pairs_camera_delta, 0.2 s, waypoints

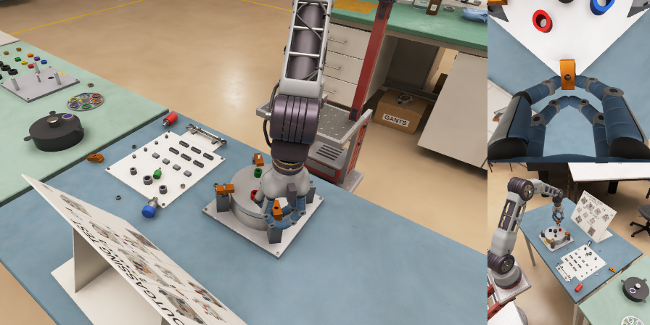R 77 119 722, -3 76 65, 99 -7 13, 14, tips 18 -16 146, 18 14 146, -18 5 145, -18 -5 145. Base. Camera 665, 2 -77 -64

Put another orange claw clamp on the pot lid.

position x=+0 y=+6 z=+5 rotation rx=+0.2 ry=-0.1 rz=+0.0 grip=-14 thumb thumb_x=+0 thumb_y=+15 thumb_z=-6 index index_x=+0 index_y=-23 index_z=-11 middle middle_x=+0 middle_y=-21 middle_z=-12 ring ring_x=+0 ring_y=+21 ring_z=-12 | base forward=+0 left=+0 turn_left=+0.0
